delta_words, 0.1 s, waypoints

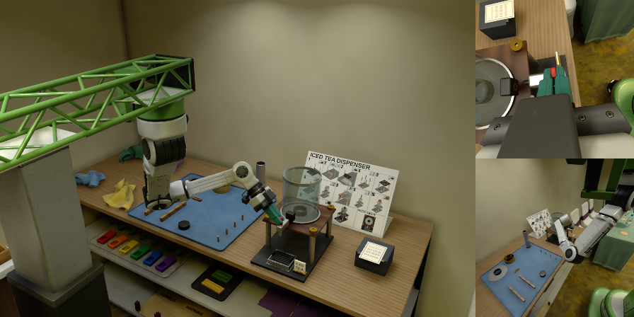R 137 850 1284, 60 71 -38, -53 0 -85, 7. Base. Camera 1073, -1 42 91, 100 2 0

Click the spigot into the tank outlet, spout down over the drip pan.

R away 12 cw 3 close 7 B500500500
